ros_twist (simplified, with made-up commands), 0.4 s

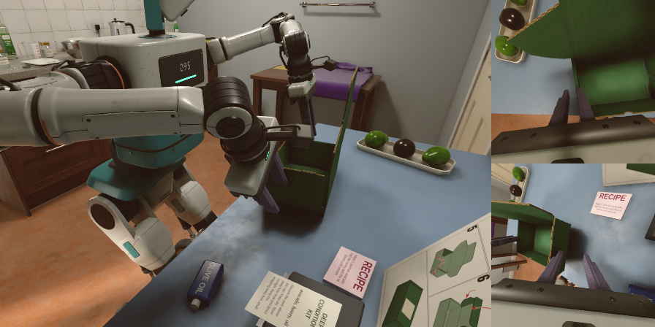R 486 -219 116, 12 56 -82, 1 -83 -56, 50. L 482 137 107, 25 7 -96, -1 -100 -8, 19. Base. Camera 610 -674 438, -34 81 -48, 92 39 1

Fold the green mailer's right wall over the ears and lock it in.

right_twist: {linear: {x: -0.035, y: 0.154, z: -0.002}, angular: {x: 0.23, y: -0.33, z: -0.26}}
right_gripper: {position: 0.082}
left_twist: {linear: {x: 0.000, y: 0.000, z: 0.000}, angular: {x: 0.00, y: 0.00, z: 0.00}}
left_gripper: {position: 0.020}
cmd_vel: {linear: {x: 0.000, y: 0.000}, angular: {z: 0.000}}
